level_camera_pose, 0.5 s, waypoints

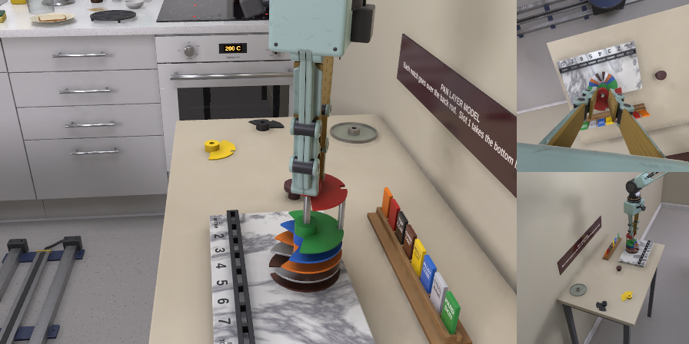R 64 317 603, 0 100 0, 29 0 96, 28. Base. Camera 1377, 0 47 88, 100 0 0
R516579401500600500529500596028 B500500500

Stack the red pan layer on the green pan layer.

R516591401500600500530500596018
